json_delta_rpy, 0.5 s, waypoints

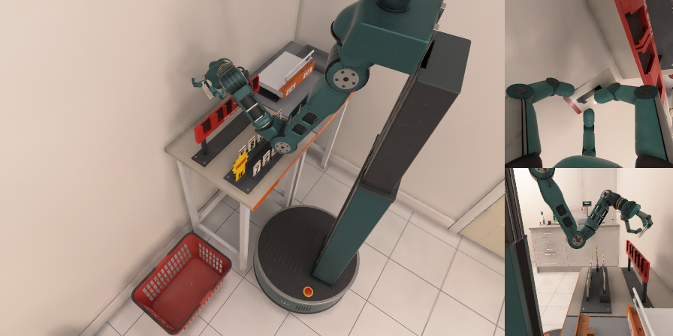R 541 -32 263, 63 -12 -76, -20 93 -31, 36, tips 0 -32 137, 15 9 132, -25 14 137. Base. Camera -11 757 1086, 24 -53 -81, -89 -45 3

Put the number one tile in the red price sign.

{"arm": {"position": {"x": -50.4, "y": 13.1, "z": -9.3}, "rotation": {"roll": -7.2, "pitch": -34.8, "yaw": 2.1}, "grip": 0.15, "thumb": {"thumb_x": 0.0, "thumb_y": 7.5, "thumb_z": -4.2}, "index": {"index_x": 0.0, "index_y": 0.2, "index_z": -0.1}, "middle": {"middle_x": 9.0, "middle_y": -8.0, "middle_z": -6.0}}}
